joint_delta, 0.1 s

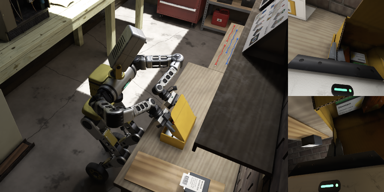R joints 127 35 -121 127 -127 69 106, 491 -124 134, 80 -2 -60, 4 100 3, 2. L joints 97 31 -100 129 -151 94 104, 481 80 109, 89 3 -45, 4 -100 3, 2. Torso joints 286. Base. Camera 713 -1107 1347, -28 66 -70, 90 44 5

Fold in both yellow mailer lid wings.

R500499500499501500499516 L500500500500501498500498 B500500500
